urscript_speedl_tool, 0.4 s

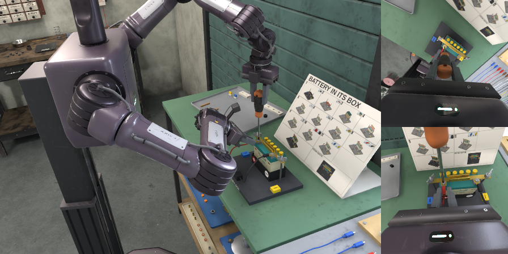R 162 678 975, 74 62 26, 33 0 -94, 13. L 191 517 985, -1 100 0, 76 0 -65, 31. Base. Camera 814, -4 52 85, 100 8 0

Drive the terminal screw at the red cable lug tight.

speedl(in_tool([0.000, 0.000, 0.001, 0.00, 0.00, 0.00]), a=5) # right
rq_move(226) # right
speedl(in_tool([0.004, -0.010, 0.001, 0.02, -0.01, 1.96]), a=5) # left
rq_move(205) # left
set_base([0.000, 0.000, 0.000])
